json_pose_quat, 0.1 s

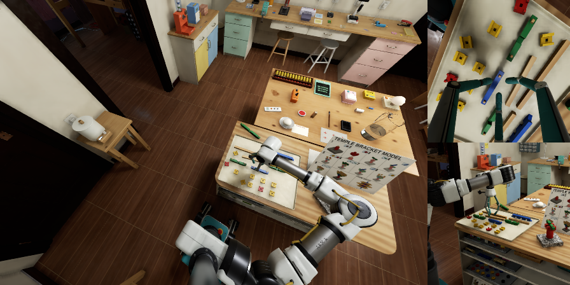R 571 -58 74, 0 -1 -100, 99 13 0, 36, tips 0 -24 200, 21 13 200, -21 12 199. Base. Camera 139 28 1005, 41 24 -88, 50 -87 0
{"arm": {"position": [0.571, -0.058, 0.074], "rotation": [0.003, 0.660, 0.751, -0.002], "gripper": 0.036, "thumb": [0.000, -0.024, 0.200], "index": [0.021, 0.013, 0.200], "middle": [-0.021, 0.012, 0.199]}, "base": [0.000, 0.000, 0.000]}

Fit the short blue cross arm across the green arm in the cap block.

{"arm": {"position": [0.570, -0.055, 0.070], "rotation": [0.001, 0.657, 0.754, 0.000], "middle": [-0.021, 0.013, 0.199]}}
